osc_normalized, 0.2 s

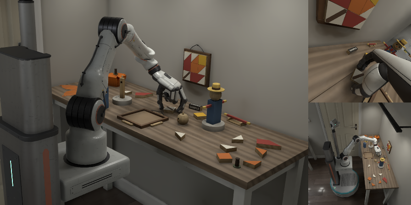R 691 168 824, 0 -1 -100, 47 -88 0, 68, tips 22 22 177, 34 112 178, 9 112 178, -14 57 93, -30 55 84. Base. Camera -748 -1155 1499, 67 67 -32, 71 -70 3

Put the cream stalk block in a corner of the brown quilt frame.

[0.000, 0.000, 0.000, 0.000, 0.000, 0.000, 0.11, 0.000, 0.014, 0.000, 0.000, -0.020, 0.000, 0.000, -0.020, 0.000, 0.000, 0.006, -0.001, 0.000, 0.000, 0.000, 0.000, 0.000, 0.000]
